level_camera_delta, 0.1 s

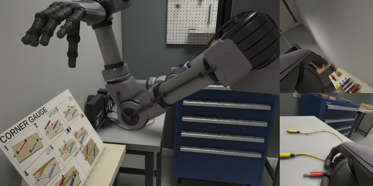R -66 572 1261, -17 93 33, 92 3 39, 11, tips 16 28 108, 22 65 109, 5 44 75, -11 40 66, -27 38 60. L -168 74 466, -28 85 -44, 34 52 78, 96, tips 15 12 123, 26 -105 124, 5 -106 125, -16 -106 122, -40 -102 103. Base. Camera 571, 0 32 95, 100 0 0

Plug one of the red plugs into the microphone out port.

R500501500500500500501t500500500i500500500m500499500r500500500l500500500 L500500500 B500500500
